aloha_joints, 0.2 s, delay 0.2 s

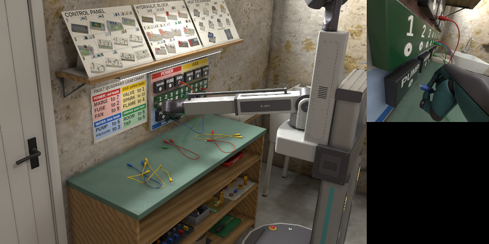R joints -17 81 260 -56 -81 128, 841 62 128, 44 -23 -87, -9 -97 21, 0, tips 18 35 105, 19 58 105, 7 33 77, -8 29 69, -17 30 62. Torso joints 688. Base. Camera -427 1977 1027, 48 -79 -37, -85 -53 2
[-0.298, 1.414, 0.260, -0.979, -1.422, 2.237, 0.00, 0.018, 0.035, 0.105, 0.019, 0.058, 0.105, 0.007, 0.033, 0.077, -0.008, 0.029, 0.069, -0.017, 0.030, 0.062, 0.688, 0.000, 0.000, 0.000]

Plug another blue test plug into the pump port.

[-0.290, 1.423, 0.278, -0.954, -1.451, 2.199, 0.00, 0.018, 0.038, 0.103, 0.020, 0.052, 0.102, 0.007, 0.033, 0.077, -0.008, 0.029, 0.068, -0.016, 0.031, 0.063, 0.688, 0.000, 0.000, 0.000]
